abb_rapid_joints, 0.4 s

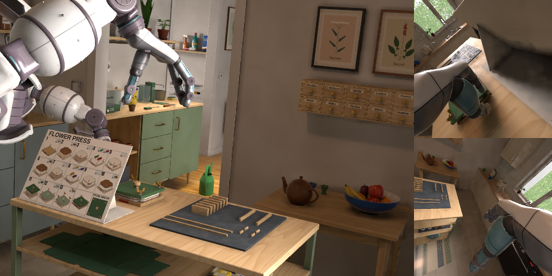R joints 96 105 -40 124 -79 88 -157, 392 -514 532, 1 -1 -100, 100 0 1, 119, tips 21 -14 152, 30 130 154, 6 130 155. L joints 113 95 -121 124 104 -44 -48, 430 390 80, 0 0 -100, -44 90 0, 19, tips 22 -30 153, 23 -85 155, 8 -54 93. Torso joints 532. Base. Camera 68 -1783 687, 34 92 -18, 94 -33 8
T_ROB_R: MoveAbsJ [95.9,105.1,-39.9,124.2,-78.8,87.8,-156.5], vmax, fine, tool0;
T_ROB_R: g_MoveTo 119.0;
T_ROB_R: Set_thumb [21.3,-13.6,151.9];
T_ROB_R: Set_index [29.9,129.6,153.6];
T_ROB_R: Set_middle [5.8,130.3,154.5];
T_ROB_L: MoveAbsJ [113.4,95.3,-120.6,124.3,104.1,-43.5,-47.7], vmax, fine, tool0;
T_ROB_L: g_MoveTo 19.0;
T_ROB_L: Set_thumb [21.6,-30.0,153.0];
T_ROB_L: Set_index [22.6,-84.6,154.9];
T_ROB_L: Set_middle [8.4,-54.2,93.0];
Set_torso [532.1];
Set_base [0.0,0.0,0.0];

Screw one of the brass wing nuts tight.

T_ROB_R: MoveAbsJ [95.9,105.1,-39.9,124.1,-78.8,87.8,-156.5], vmax, fine, tool0;
T_ROB_R: Set_thumb [21.2,-13.5,151.9];
T_ROB_R: Set_index [30.0,129.5,153.6];
T_ROB_R: Set_middle [5.7,130.2,154.5];
T_ROB_L: MoveAbsJ [113.3,94.1,-120.2,122.5,105.5,-43.7,-48.9], vmax, fine, tool0;
T_ROB_L: g_MoveTo 19.3;
T_ROB_L: Set_thumb [21.7,-30.6,152.5];
T_ROB_L: Set_index [21.7,-85.1,153.9];
T_ROB_L: Set_middle [9.0,-54.3,92.7];
Set_base [0.0,0.1,0.0];
